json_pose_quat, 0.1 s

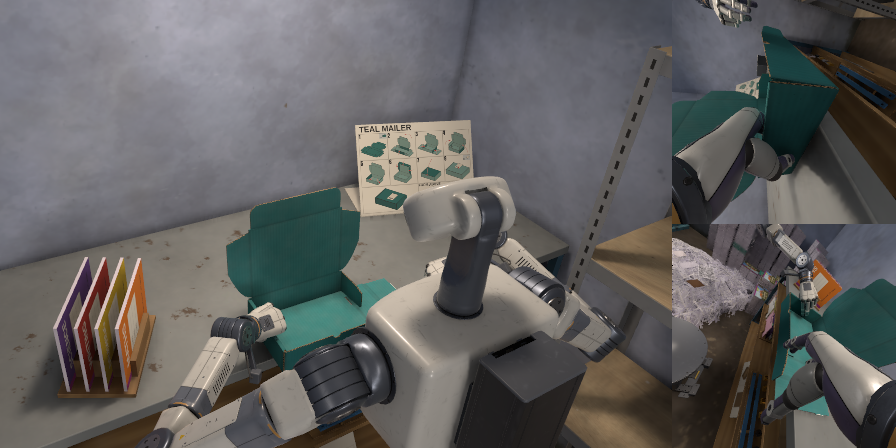R 364 -289 943, 4 13 -99, 25 96 14, 96, tips 15 -13 123, 24 106 124, 6 106 126, -10 40 66, -22 39 60. L 541 92 869, 66 -16 -73, 8 99 -14, 3, tips 14 -33 123, 23 -50 125, 6 -52 125, -10 -44 56, -22 -42 50. Base. Camera -474 625 1923, 69 -49 -54, -53 -84 8
{"right": {"position": [0.364, -0.289, 0.943], "rotation": [0.011, 0.127, 0.990, 0.068], "gripper": 0.096, "thumb": [0.015, -0.013, 0.123], "index": [0.024, 0.106, 0.124], "middle": [0.006, 0.106, 0.126], "ring": [-0.010, 0.040, 0.066], "little": [-0.022, 0.039, 0.060]}, "left": {"position": [0.541, 0.092, 0.869], "rotation": [0.358, 0.011, 0.930, -0.081], "gripper": 0.003, "thumb": [0.014, -0.033, 0.123], "index": [0.023, -0.050, 0.125], "middle": [0.006, -0.052, 0.125], "ring": [-0.010, -0.044, 0.056], "little": [-0.022, -0.042, 0.050]}, "base": [0.000, 0.000, 0.000]}

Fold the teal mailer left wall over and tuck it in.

{"right": {"position": [0.365, -0.289, 0.943], "rotation": [0.011, 0.126, 0.990, 0.066], "thumb": [0.015, -0.012, 0.123], "index": [0.023, 0.105, 0.125], "little": [-0.021, 0.039, 0.060]}, "left": {"position": [0.541, 0.091, 0.870], "rotation": [0.358, 0.010, 0.930, -0.084], "gripper": 0.001, "thumb": [0.018, -0.063, 0.110], "index": [0.020, -0.035, 0.118], "middle": [0.005, -0.038, 0.116], "ring": [-0.010, -0.043, 0.056], "little": [-0.022, -0.042, 0.051]}}
